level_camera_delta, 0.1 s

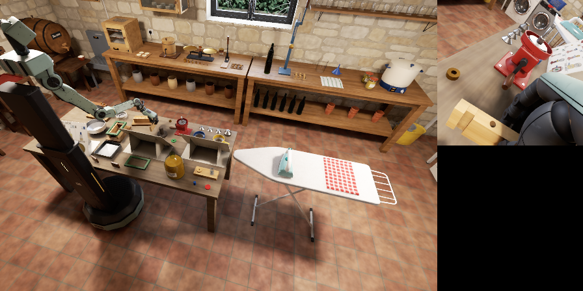R -611 1356 1617, 0 100 0, 98 0 -21, 12, tips 19 38 148, 31 69 150, 8 70 149, -14 50 69. Base. Camera 1447, 2 72 69, 100 -3 0

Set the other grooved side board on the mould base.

R499479505501496499488t502522493i498487495m499490496r500500500 B500500500
